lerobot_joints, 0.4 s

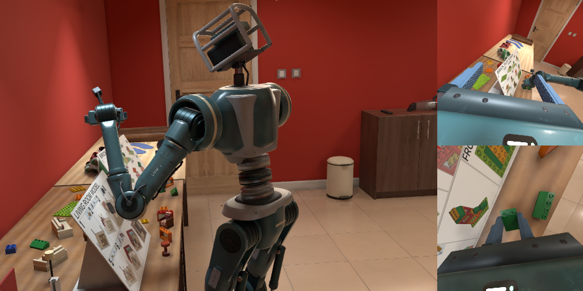R joints 56 16 -74 77 -141 82 73, 551 -70 57, 33 -8 -94, -24 -97 0, 30. L joints 10 42 32 136 -98 75 -4, 417 281 433, 80 -56 -22, -57 -82 3, 110. Torso joints 463. Base. Camera -893 1216 672, 63 -75 -22, -77 -64 -4
{"right_j1.pos": 56.5, "right_j2.pos": 15.8, "right_j3.pos": -74.0, "right_j4.pos": 77.0, "right_j5.pos": -141.5, "right_j6.pos": 81.8, "right_j7.pos": 72.8, "right_grip.pos": 28, "left_j1.pos": 10.3, "left_j2.pos": 41.6, "left_j3.pos": 32.3, "left_j4.pos": 135.9, "left_j5.pos": -97.7, "left_j6.pos": 74.7, "left_j7.pos": -3.6, "left_grip.pos": 100, "t1.pos": 462.9, "forward.pos": 0.0, "left.pos": 0.0, "turn_left.pos": 0.0}

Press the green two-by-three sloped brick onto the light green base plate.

{"right_j1.pos": 61.6, "right_j2.pos": 17.3, "right_j3.pos": -71.0, "right_j4.pos": 83.2, "right_j5.pos": -137.1, "right_j6.pos": 90.1, "right_j7.pos": 72.8, "right_grip.pos": 0, "left_j1.pos": 10.3, "left_j2.pos": 41.6, "left_j3.pos": 32.2, "left_j4.pos": 135.9, "left_j5.pos": -97.7, "left_j6.pos": 74.7, "left_j7.pos": -3.6, "left_grip.pos": 100, "t1.pos": 462.9, "forward.pos": 0.0, "left.pos": 0.0, "turn_left.pos": 0.0}
